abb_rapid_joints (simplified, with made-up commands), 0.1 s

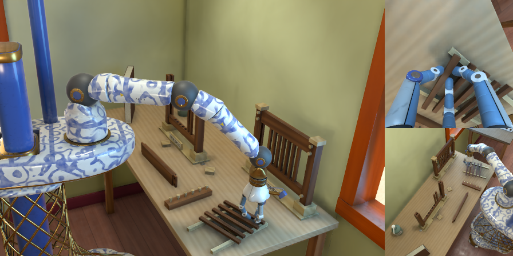R joints 29 81 2 52 -2 46 124, 597 -276 723, 2 1 -100, -88 -48 -2, 19, tips 0 -20 147, 13 8 147, -14 9 147. Torso joints 591. Base. Camera -12 -1296 1635, 30 85 -44, 95 -32 4
MoveAbsJ [28.7,81.2,2.2,51.6,-1.5,46.4,124.2], v10, fine, tool0;
g_MoveTo 18.7;
Set_thumb [0.0,-19.6,147.3];
Set_index [13.1,8.1,147.4];
Set_middle [-14.4,9.0,146.7];
Set_torso [591.2];
Set_base [0.0,0.0,0.0];

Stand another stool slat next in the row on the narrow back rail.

g_MoveTo 2.8;
Set_thumb [0.0,-7.8,142.7];
Set_index [7.2,3.2,142.8];
Set_middle [-6.2,3.4,142.1];
Set_base [0.0,0.2,0.0];
